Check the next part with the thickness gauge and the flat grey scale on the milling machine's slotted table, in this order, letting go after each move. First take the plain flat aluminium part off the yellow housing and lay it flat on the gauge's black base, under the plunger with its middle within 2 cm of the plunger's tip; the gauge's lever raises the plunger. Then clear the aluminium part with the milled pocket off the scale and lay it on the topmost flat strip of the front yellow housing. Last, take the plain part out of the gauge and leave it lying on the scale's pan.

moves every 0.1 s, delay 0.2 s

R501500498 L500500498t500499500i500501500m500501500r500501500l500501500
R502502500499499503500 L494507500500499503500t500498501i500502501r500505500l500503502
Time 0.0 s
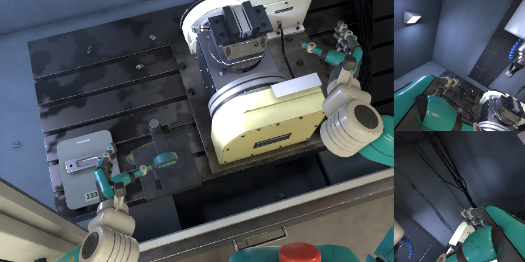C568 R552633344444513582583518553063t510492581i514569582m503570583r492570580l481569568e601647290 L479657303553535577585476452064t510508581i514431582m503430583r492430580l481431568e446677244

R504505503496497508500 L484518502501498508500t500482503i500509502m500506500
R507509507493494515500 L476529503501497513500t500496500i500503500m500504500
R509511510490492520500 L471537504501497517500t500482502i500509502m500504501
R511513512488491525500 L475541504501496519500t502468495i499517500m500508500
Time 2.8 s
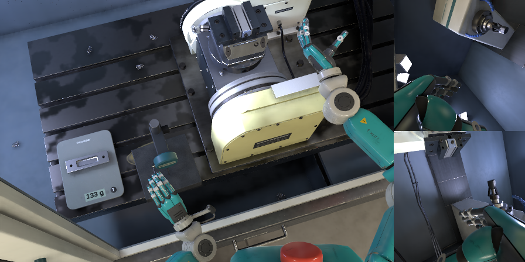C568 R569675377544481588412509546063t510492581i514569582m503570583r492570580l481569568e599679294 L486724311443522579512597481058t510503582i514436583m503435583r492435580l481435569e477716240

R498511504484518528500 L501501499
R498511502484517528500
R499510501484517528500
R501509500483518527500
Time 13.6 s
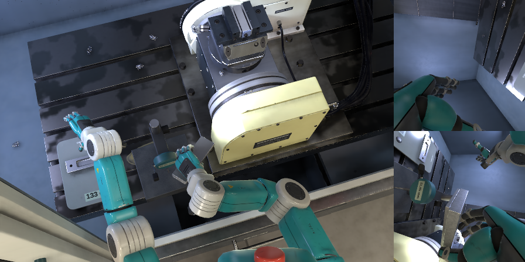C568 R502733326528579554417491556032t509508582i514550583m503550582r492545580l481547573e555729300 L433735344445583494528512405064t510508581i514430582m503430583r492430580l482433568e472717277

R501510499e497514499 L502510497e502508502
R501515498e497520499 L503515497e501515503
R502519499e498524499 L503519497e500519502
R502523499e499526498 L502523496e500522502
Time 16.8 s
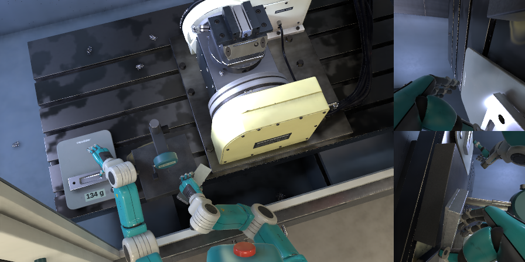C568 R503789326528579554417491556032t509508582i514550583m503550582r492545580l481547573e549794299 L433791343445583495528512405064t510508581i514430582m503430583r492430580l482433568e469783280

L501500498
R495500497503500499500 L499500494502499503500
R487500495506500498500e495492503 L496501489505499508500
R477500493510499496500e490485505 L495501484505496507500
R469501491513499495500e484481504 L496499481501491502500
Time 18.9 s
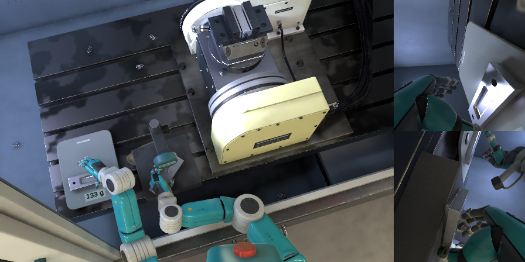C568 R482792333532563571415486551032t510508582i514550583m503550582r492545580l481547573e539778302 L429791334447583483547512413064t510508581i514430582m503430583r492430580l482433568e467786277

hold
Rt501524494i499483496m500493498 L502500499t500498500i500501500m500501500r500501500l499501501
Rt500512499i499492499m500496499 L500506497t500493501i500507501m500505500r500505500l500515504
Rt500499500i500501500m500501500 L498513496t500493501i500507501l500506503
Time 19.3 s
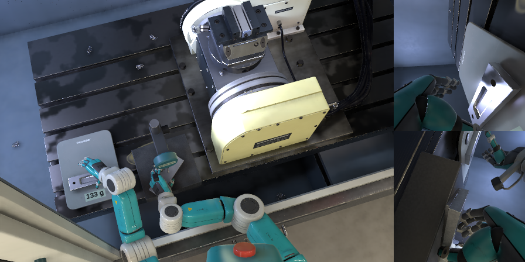C568 R482792333532563571415486551032t510508582i514550583m503550582r492545580l481547573e539778302 L429791334447583483547512413064t510508581i514430582m503430583r492430580l482433568e467787277

Rt500498500i500502500m500502500r500503500l500503500 L498515496500501500500t500493500i500506500m500505500r500504500l500501501
Rt500496500i500504500m500505500r500505500l500505500 L500513497t500495500i500505500m500505500r500505500l500505500
Rt500490499i500511499m500512500r500513501l500513499 L501507498t500495500i500504500m500505500l500507501
Rr500516500l500515498 Lt500494500i500505500m500505500r500505500
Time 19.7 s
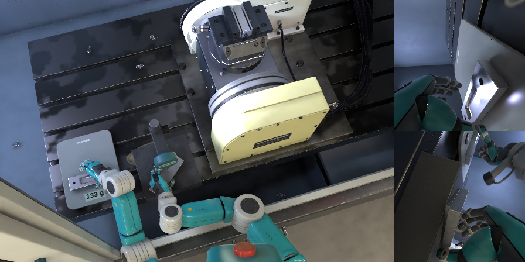C568 R482792333532563571415486551036t510506582i514553583m503551582r492546580l481548573e539778302 L428796333447583484546512412053t510500582i514438583m503435583r492435580l482439571e467790275

R500493496t500495500e498494501 Li500505500m500505500r500505500l500505500
R500487491499499501500m500503500e498487503 Lt501495500i500505500m500505500r500505500
R505484482496496503500e505485507 Lt501495500i500505500m500505500r500505500l500504500
R512484476492493506500t500501500e514485511 Lt501495500i500505500m500505500r500505500l500505500
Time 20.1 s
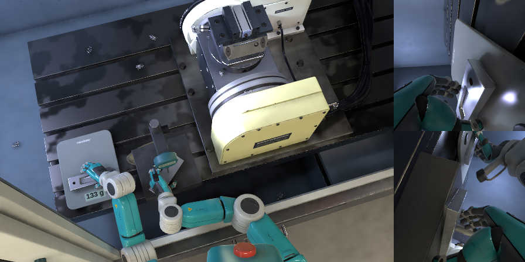C568 R482790332532563571415486551055t510497582i514563582m503562582r492562581l481563571e539775303 L428798333447583484546512412042t509495582i513444583m503442583r492442580l482448572e467790275

R519487476490491507500e524488514 Lt501500500i500505500m500505500r500505500
R525489482489491508500 Lt500499500i500501500m499500500r500506500l500499500
R532491492488490508500 Lt501488499i500505500m500502500
R538493501488490508500 Lt502476495i500510498m500504499
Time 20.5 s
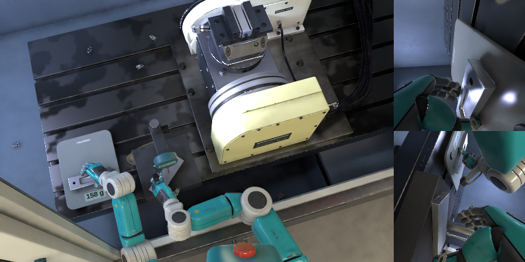C568 R487785323519573566411484543055t510498582i514563582m503563582r492563580l481564570e548771308 L428798333447583484546512412037t510494582i514448583m503446583r492448580l482453572e467790275

R543494506489490508500 Lt503471492i500514497m500507498
R544494509489490508500 Lt502474492m500508498
R544494510489490508500 L501495499t502474492i499519496m501510498r500502500l500502500
R543494510489490508500 L502491499t502475492
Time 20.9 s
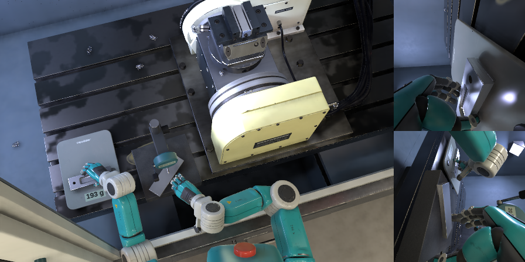C568 R500783323503583556408481534055t510498582i514563582m503563582r492563580l481564570e564773311 L428798333447583484546512412033t510489582i514446583m502446582r492451580l482450572e467790275

R539495509491492508500 L507487500r500502500
R532495507493494506500 L512485500
R519497504495496503500 L515485501
L514488501
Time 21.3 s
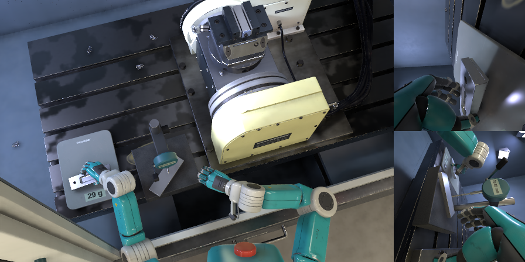C568 R519780328485590541407473524055t510498582i514563582m503563582r492563580l481564570e591775306 L430794333447583484546512412033t510489582i513447583m503447583r492453580l482452572e468788276

L509493500
hold
L501498499
hold
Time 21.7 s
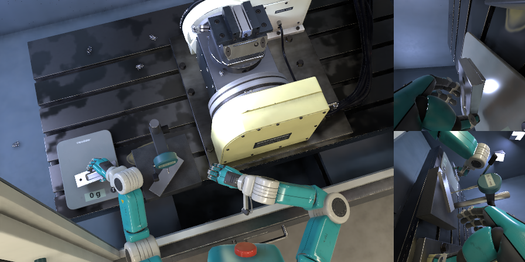C568 R522780329482591537406473522055t510498582i514563582m503563582r492563580l481564570e592775305 L435790334447583484546512412033t510489582i513447583m503447583r492453580l482452572e469788278

hold
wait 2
R499500498 L500500498
L499500498
hold
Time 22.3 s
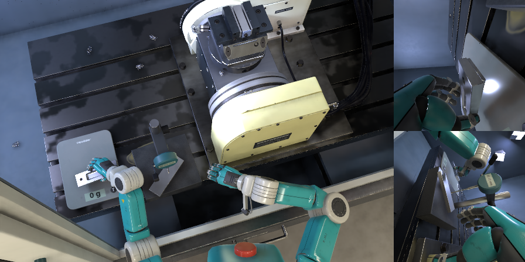C568 R521780329482591537406473522055t510498582i514563582m503563582r492563580l481564570e592775305 L435790334447583484546512412033t510489582i513447583m503447583r492453580l482452572e469787278

hold
hold
R500498499 L501497498
R500494498e497499500 L501493498e502492502
R500488498e496494499 L501487498e503485501
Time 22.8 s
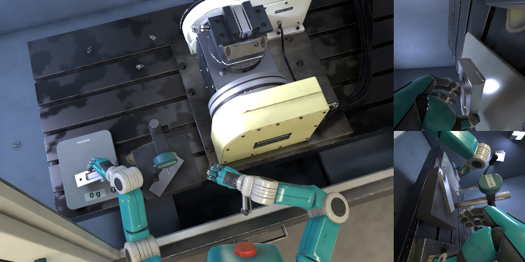C568 R521780329482591537406473522055t510498582i514563582m503563582r492563580l481564570e592775305 L434790334447583484546512412033t510489582i513447583m503447583r492453580l482452572e469787278

R500482498e497487498 L501481498e504478501
R500477498e497482498 L500477498e504474501
R500473499501500500500e496479499 L500472498e503471502
R500474499e497479499 L501473498e502472502
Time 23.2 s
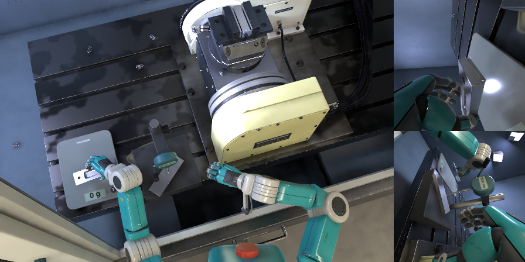C568 R521774328482591538406473522055t510498582i514563582m503563582r492563580l481564570e591772304 L434784334447583484546512412033t510489582i513447583m503447583r492453580l482452572e470783278

R500477499e497481499 L501477498e502474501
R501478499e498481498 L501478498e503475501
R501478499e498481498 L500478498e503474501
R500479498e498481498 L500479498e502474500
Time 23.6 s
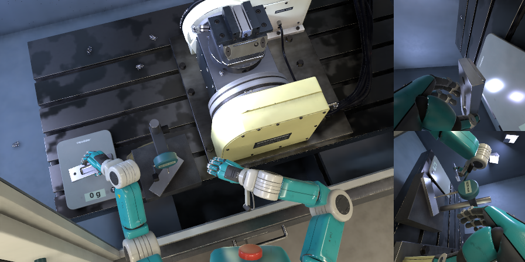C568 R521763328482591538406473522055t510498582i514563582m503563582r492563580l481564570e590761304 L434772334447583484546512412033t510489582i513447583m503447583r492453580l482452572e471769278

R500479498e498481498 L501478498e502474500
R500478499e498480499 L501478498e502474501
R500479499e498481499 L501479498e502475501
R500480499e497482499 L500479498e502475501
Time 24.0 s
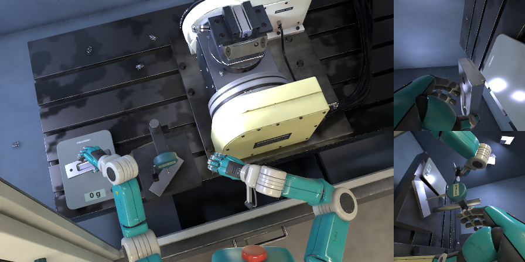C568 R521754328482591538406473522055t510498582i514563582m503563582r492563580l481564570e590752303 L434763334447583484546512412033t510489582i513447583m503447583r492453580l482452572e472759277

R500481499e498482498 L500480498e503475501
R500479498e498481498 L501479498e503474501
R500477498e497479499 L501477498e502472501
R500478499e498480499 L501478498e502473501
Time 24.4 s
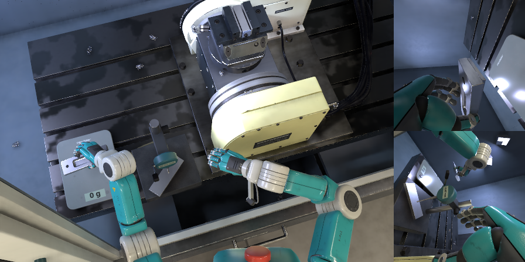C568 R521745328482591538406473522055t510498582i514563582m503563582r492563580l481564570e589744302 L434755334447583484546512412033t510489582i513447583m503447583r492453580l482452572e473750277

R500479499e498481499 L501478498e502474501
R501480499e497482499 L501480498e502474501
R501483498e498483498 L500483498e502475500
R500488498e499487498 L500488498e502480500
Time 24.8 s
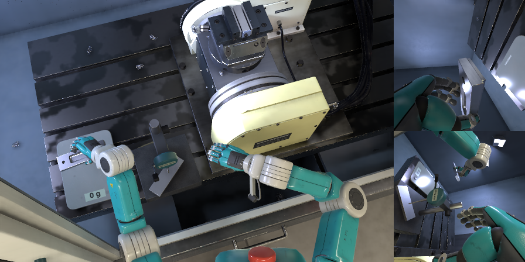C568 R521736329482591538406473522055t510498582i514563582m503563582r492563580l481564570e589735301 L434746334447583484546512412033t510489582i513447583m503447583r492453580l482452572e473740276

R500494499499500500500e498494499 L501494498
hold
hold
hold
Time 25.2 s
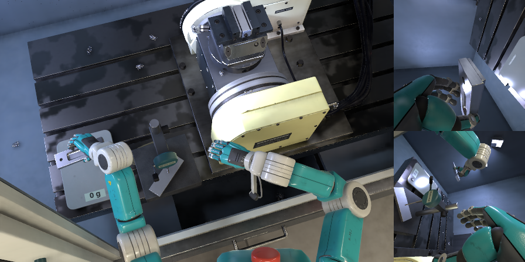C568 R521734329482591537406473522055t510498582i514563582m503563582r492563580l481564570e589732300 L434744334447583484546512412033t510489582i513447583m503447583r492453580l482452572e474736276

hold
Rt500499500i499501500m500502500r500502500l500502499 L511497496500507501500
L522497494501515501500e497516491
L527498494501518501500e496518489
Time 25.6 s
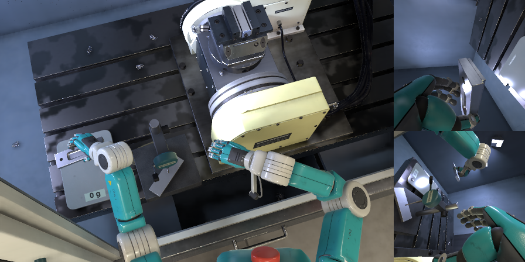C568 R521734329482591537406473522055t510498582i514563582m503563582r492563580l481564570e589732300 L435743335447583484545512412033t510489582i513447583m503447583r492453580l482452572e474736276

L527498494501519501500e499516491
L527498494501519501500
L527498494501519501500
L526498494500519502500
